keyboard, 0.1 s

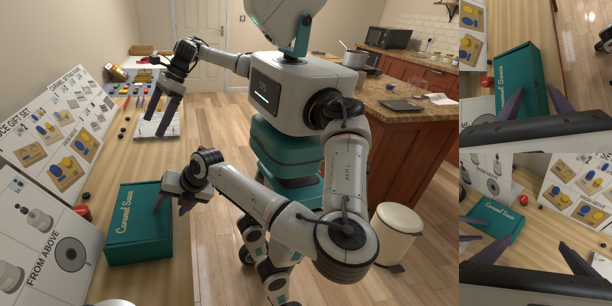R -243 370 744, -43 87 -26, -52 0 85, 128. L -155 527 512, -46 84 28, 89 42 19, 64. Base. Camera 1450, 2 54 84, 100 -4 0

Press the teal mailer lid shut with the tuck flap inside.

L> d3 r15 s1 q1 z15
